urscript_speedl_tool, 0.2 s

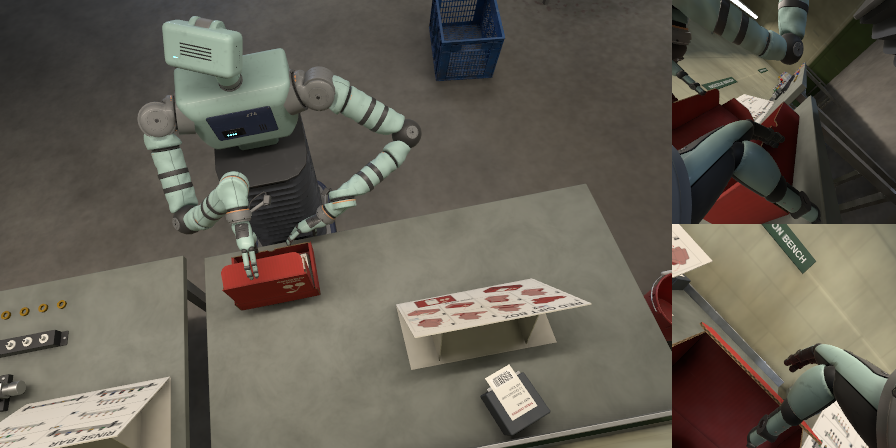R -310 1043 401, 8 89 -45, 15 -46 -88, 81, tips 13 -10 103, 18 89 104, 3 89 105. L -226 1258 562, -34 92 -20, 79 39 46, 81, tips 12 10 103, 18 -88 105, 3 -90 105. Base. Camera 2096, -8 90 43, 100 9 0

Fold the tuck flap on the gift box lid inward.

speedl(in_tool([0.106, 0.050, -0.007, 1.01, 0.00, 0.00]), a=5) # right
rq_move(1) # right
set_thumb([0.000, 0.000, 0.000]) # right
set_index([0.000, 0.000, 0.000]) # right
set_middle([0.000, 0.000, 0.000]) # right
speedl(in_tool([0.000, 0.000, 0.000, 0.00, 0.00, 0.00]), a=5) # left
rq_move(0) # left
set_thumb([0.000, 0.000, 0.000]) # left
set_index([0.000, 0.000, 0.000]) # left
set_middle([0.000, 0.000, 0.000]) # left
set_base([0.000, 0.000, 0.00])
